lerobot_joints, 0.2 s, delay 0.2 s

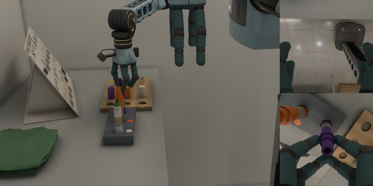R joints 71 40 -87 103 -107 84 -56, 446 -130 127, 0 0 -100, 50 -86 0, 18, tips 19 -16 131, 19 18 131, -19 5 126, -19 -5 127. L joints 114 97 -83 132 -70 115 -51, 292 361 377, 0 0 -100, 0 -100 0, 112, tips 19 66 131, 19 -66 131, -19 -66 131, -19 66 131. Torso joints 792. Base. Camera 362 1048 560, 3 -93 -37, -100 -2 -4
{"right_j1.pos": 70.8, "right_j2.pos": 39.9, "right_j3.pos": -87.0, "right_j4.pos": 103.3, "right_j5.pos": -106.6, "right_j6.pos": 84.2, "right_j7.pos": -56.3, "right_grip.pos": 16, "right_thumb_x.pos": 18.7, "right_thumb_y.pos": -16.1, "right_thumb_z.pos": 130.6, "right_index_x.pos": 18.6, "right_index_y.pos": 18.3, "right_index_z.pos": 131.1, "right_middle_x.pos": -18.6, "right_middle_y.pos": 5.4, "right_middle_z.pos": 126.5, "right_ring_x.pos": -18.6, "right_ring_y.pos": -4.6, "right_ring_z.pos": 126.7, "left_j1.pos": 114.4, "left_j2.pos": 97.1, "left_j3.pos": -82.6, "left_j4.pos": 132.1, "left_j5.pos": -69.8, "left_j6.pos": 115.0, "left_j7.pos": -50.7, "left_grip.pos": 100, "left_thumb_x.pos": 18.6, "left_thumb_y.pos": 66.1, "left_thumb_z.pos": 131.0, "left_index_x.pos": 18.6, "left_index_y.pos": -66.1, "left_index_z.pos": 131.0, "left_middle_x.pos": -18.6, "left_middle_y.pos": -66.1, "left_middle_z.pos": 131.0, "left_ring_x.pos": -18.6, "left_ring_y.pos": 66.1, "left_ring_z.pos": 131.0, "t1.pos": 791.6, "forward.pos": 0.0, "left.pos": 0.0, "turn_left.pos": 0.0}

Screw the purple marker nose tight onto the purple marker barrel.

{"right_j1.pos": 66.7, "right_j2.pos": 35.8, "right_j3.pos": -82.4, "right_j4.pos": 101.6, "right_j5.pos": -109.6, "right_j6.pos": 87.8, "right_j7.pos": 5.7, "right_grip.pos": 3, "right_thumb_x.pos": 18.7, "right_thumb_y.pos": 9.5, "right_thumb_z.pos": 117.8, "right_index_x.pos": 18.6, "right_index_y.pos": -18.8, "right_index_z.pos": 109.1, "right_middle_x.pos": -18.6, "right_middle_y.pos": -16.9, "right_middle_z.pos": 112.2, "right_ring_x.pos": -18.6, "right_ring_y.pos": 17.7, "right_ring_z.pos": 112.3, "left_j1.pos": 114.3, "left_j2.pos": 97.1, "left_j3.pos": -82.6, "left_j4.pos": 132.1, "left_j5.pos": -69.8, "left_j6.pos": 115.0, "left_j7.pos": -50.7, "left_grip.pos": 100, "left_thumb_x.pos": 18.6, "left_thumb_y.pos": 66.1, "left_thumb_z.pos": 131.0, "left_index_x.pos": 18.6, "left_index_y.pos": -66.1, "left_index_z.pos": 131.0, "left_middle_x.pos": -18.6, "left_middle_y.pos": -66.1, "left_middle_z.pos": 131.0, "left_ring_x.pos": -18.6, "left_ring_y.pos": 66.1, "left_ring_z.pos": 131.0, "t1.pos": 791.6, "forward.pos": 0.0, "left.pos": 0.0, "turn_left.pos": 0.0}
